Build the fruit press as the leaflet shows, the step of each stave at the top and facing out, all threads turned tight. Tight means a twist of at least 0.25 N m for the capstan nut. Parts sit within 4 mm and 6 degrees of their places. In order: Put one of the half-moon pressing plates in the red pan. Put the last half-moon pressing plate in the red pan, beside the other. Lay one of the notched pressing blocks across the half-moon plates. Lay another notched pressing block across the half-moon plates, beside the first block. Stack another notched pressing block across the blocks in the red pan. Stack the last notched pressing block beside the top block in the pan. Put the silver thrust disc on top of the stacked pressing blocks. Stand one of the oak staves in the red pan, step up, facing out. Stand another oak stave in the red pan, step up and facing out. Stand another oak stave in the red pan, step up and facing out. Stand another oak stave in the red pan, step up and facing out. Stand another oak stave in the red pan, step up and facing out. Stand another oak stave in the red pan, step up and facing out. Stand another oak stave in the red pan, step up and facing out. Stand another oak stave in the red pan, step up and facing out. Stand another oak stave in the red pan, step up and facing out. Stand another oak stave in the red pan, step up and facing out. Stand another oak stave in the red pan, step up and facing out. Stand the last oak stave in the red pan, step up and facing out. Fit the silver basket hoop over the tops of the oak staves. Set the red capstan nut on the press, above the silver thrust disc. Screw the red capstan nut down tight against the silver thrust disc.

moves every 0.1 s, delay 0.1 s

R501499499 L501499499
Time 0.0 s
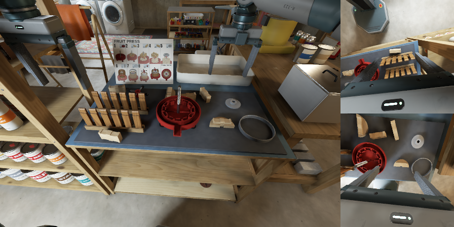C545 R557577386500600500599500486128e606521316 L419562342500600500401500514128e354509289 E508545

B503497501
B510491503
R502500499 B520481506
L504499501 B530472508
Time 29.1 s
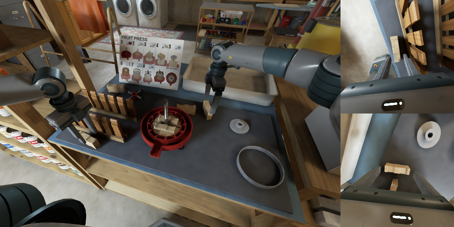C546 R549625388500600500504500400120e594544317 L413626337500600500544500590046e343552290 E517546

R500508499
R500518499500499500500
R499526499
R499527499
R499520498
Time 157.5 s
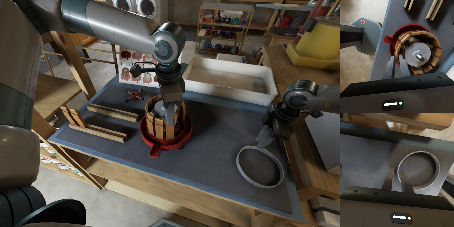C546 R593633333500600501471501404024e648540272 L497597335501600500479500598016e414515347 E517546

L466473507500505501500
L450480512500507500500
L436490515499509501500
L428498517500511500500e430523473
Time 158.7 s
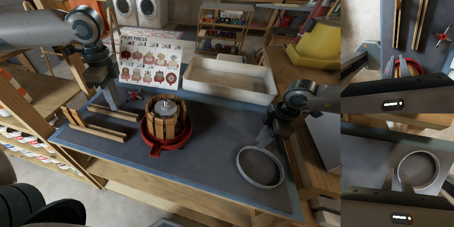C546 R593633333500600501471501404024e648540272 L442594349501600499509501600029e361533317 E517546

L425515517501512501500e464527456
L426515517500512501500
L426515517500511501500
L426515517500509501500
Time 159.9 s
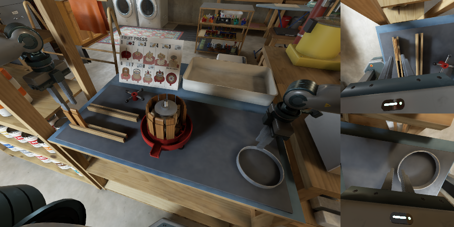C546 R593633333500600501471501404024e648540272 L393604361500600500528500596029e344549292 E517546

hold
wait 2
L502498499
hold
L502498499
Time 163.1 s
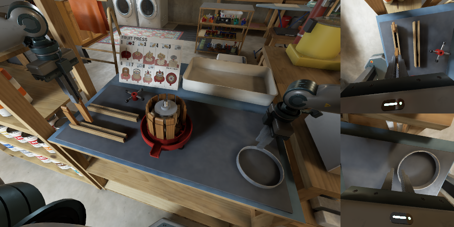C546 R593633333500600501471501404024e648540272 L411590355499600500529500596008e347543300 E517546

L569480471499491499500
L570482470500485499500
L571484470500480499500e536464538
L571486469500478499500e542461539
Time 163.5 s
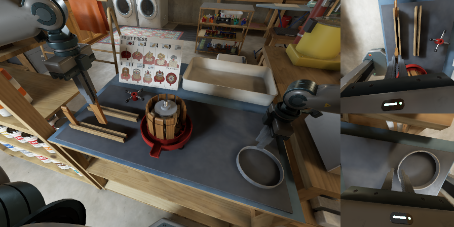C546 R593633333500600501471501404024e648540272 L435584345499600501517500599008e358531313 E517546

L571487468499476499500e547459539
L571489467499476499500e552459538
L571491467499476499500e557459537
L571493466500476499500e563459535
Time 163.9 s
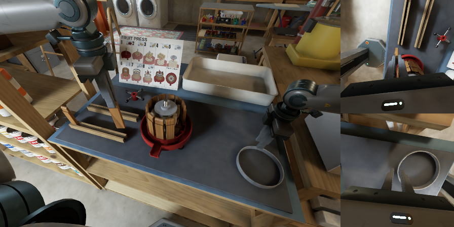C546 R593633333500600501471501404024e648540272 L453580337499600500495500600008e368521322 E517546

L571495467500476499500e568460533
L572497468500476499500e573461530
L573500470500476499500e577463527
L573504476499476499500e580468524
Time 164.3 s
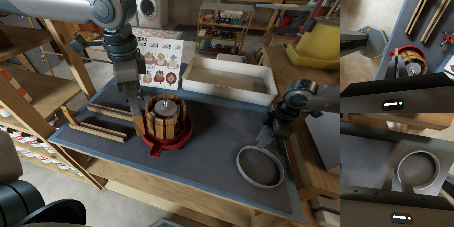C546 R593633333500600501471501404024e648540272 L475579327499600501471499596008e388508332 E517546

L573508484499477499500
L569511496499478498500
L563515509500479498500
L551518522500481498500
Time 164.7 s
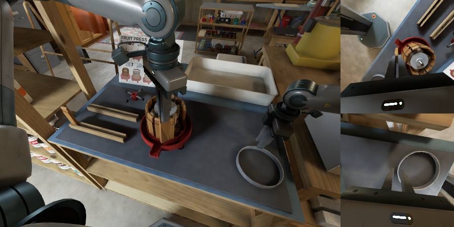C546 R593633333500600501471501404024e647540272 L496581323499600500448500586008e412499339 E517546

L537520531501483499500
L520521535501487499500e518514511
L504521535501491499500e502516509
L496517528e494515507
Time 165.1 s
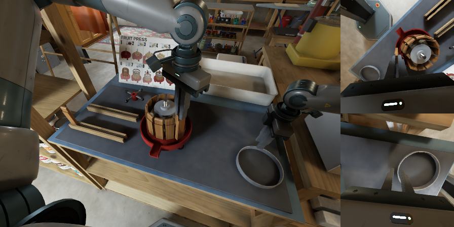C546 R593633333500600501471501404024e647540272 L507587332499600500434500575008e425501343 E517546

L494511518e493510504
Le496506502
hold
hold
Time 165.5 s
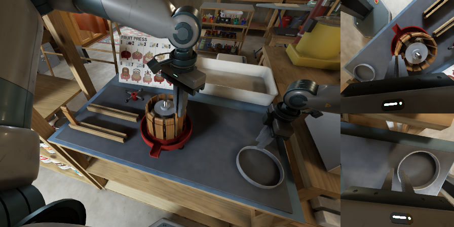C546 R593633333500600501471501404024e648540272 L506591338500600500432500574008e424504344 E517546

L499499500
hold
L499500500
L499502501
L499504502
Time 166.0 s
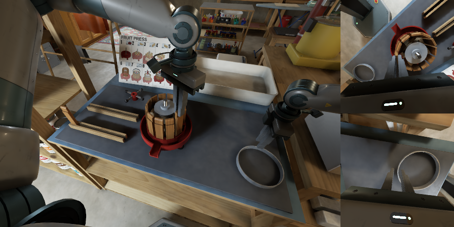C546 R593633333500600501471501404024e648540272 L506591338500600500432500574008e424504345 E517546

L499505502
L499506501
L499506500500501499500
L499507499
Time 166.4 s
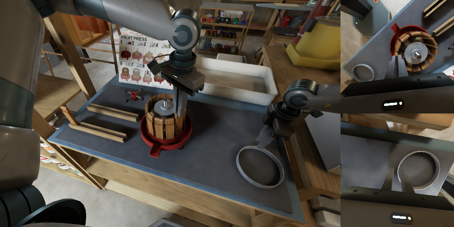C546 R593633333500600501471501404024e648540272 L506593339500600500432500574008e424505345 E517546

L499507499
L499507499500500500500
L499507499
L499508499
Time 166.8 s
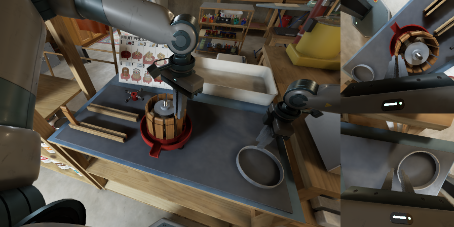C546 R593633333500600501471501404024e648540272 L506595339501600500433500574008e424507346 E517546

L499508499
L499508499
L499506499
hold
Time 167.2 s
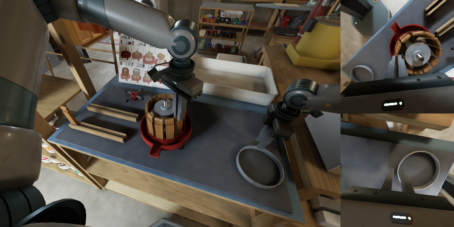C546 R593633333500600501471501404024e648540272 L506598339500600500433500574008e424508347 E517546

hold
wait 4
L497500500
hold
hold
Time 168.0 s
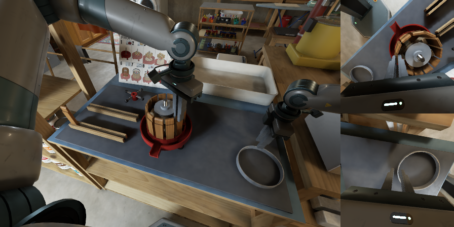C546 R593633333500600501471501404024e647540272 L506599339501600500433501574008e424509347 E517546

hold
hold
L498500499500500501510
L498500499500500501508
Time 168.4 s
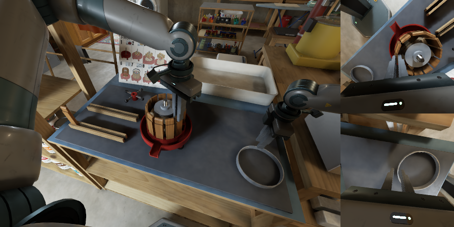C546 R593633333500600501471501404024e647540272 L506599339501600500433501574008e423509347 E517546

hold
hold
L499498499
L499489499
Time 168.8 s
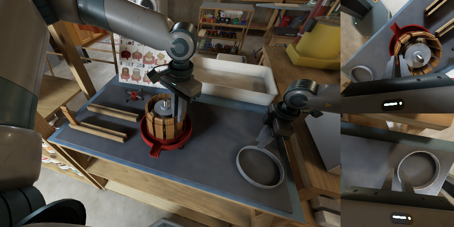C546 R593633333500600501471501404024e648540272 L505599339500600499433501574016e424509347 E517546

L498478499
L492469501501495500500
L483466502501490500500e480482487
L467470505500482500500e464484483
